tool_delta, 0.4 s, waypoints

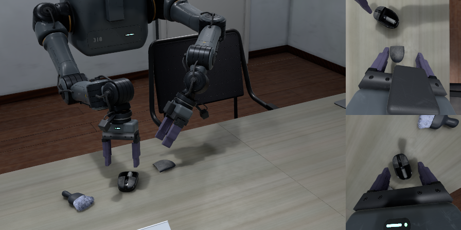R -165 724 1280, 0 98 -18, -98 4 20, 75. L -46 726 1420, -52 80 -30, -28 17 94, 75. Base. Camera 1557, -1 41 91, 100 2 0

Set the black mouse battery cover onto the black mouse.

R520487513498489486500 L499471519495501474500 B500500500
